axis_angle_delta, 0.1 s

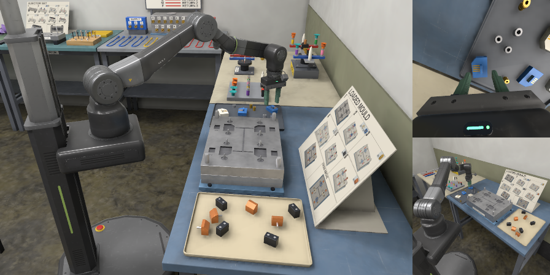R 794 122 51, -1 0 -100, -99 -17 1, 48. Base. Camera 104 -1207 687, 23 84 -49, 96 -28 -2

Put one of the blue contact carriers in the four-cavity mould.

position: 0.2 0.1 0.0; rotation: -0.28 -0.74 -0.61 0.2
base: 0.0 0.0 0.0
